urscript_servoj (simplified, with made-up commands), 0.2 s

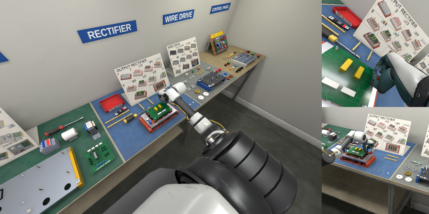R joints 10 37 92 37 -59 0, 509 -443 83, 8 0 -100, 100 2 8, 1, tips 18 34 106, 18 56 108, 7 43 73, -10 40 65, -21 39 59. Torso joints 447. Base. Head -39 48. Camera 53 -55 698, 52 -42 -75, -63 -77 0
servoj([0.1736, 0.6490, 1.5993, 0.6486, -1.0358, -0.0020])
rq_move(252)
set_thumb([0.018, 0.034, 0.106])
set_index([0.018, 0.056, 0.108])
set_middle([0.007, 0.043, 0.073])
set_ring([-0.010, 0.040, 0.065])
set_little([-0.021, 0.039, 0.059])
set_torso([0.447])
set_base([0.000, 0.000, 0.0000])
set_head([-0.6853, 0.8384])

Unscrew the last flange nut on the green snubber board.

servoj([0.2304, 0.7115, 1.5094, 0.9555, -1.0667, -0.3828])
rq_move(255)
set_thumb([0.018, 0.039, 0.104])
set_index([0.019, 0.051, 0.106])
set_middle([0.007, 0.043, 0.070])
set_ring([-0.010, 0.040, 0.063])
set_little([-0.021, 0.039, 0.056])
set_base([0.000, 0.000, -0.0001])
